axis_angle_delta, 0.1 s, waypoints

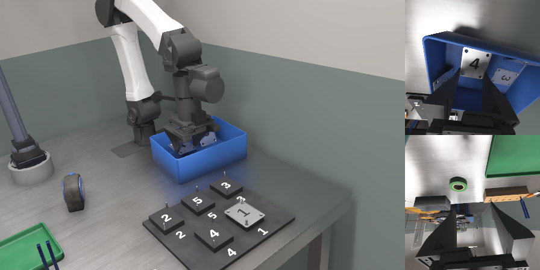R 306 -302 122, 64 4 -77, -13 99 -6, 75. L 237 315 46, 4 -1 -100, 10 99 0, 50. Camera 910 -135 476, -71 54 -45, 63 77 -8

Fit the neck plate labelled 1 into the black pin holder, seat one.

right position: 0.0 0.0 0.0
left position: 1.4 -1.3 2.9; rotation: 0.04 -0.46 -0.89 0.7; gripper: 4.1
